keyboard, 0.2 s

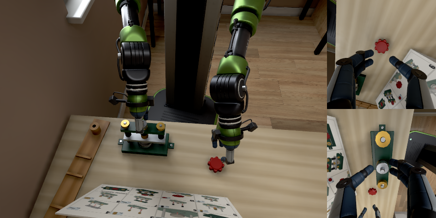R -85 642 418, 0 100 0, 0 0 100, 34, tips 0 -26 145, 12 25 147, -12 25 147. L 170 683 334, 0 100 0, 18 0 -98, 35, tips 0 26 145, 12 -26 147, -12 -26 147. Base. Camera 1542, -2 80 59, 100 2 0

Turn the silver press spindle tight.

R> e1 x4 thumb 0 3 0 index 0 -4 0 middle 0 -4 0
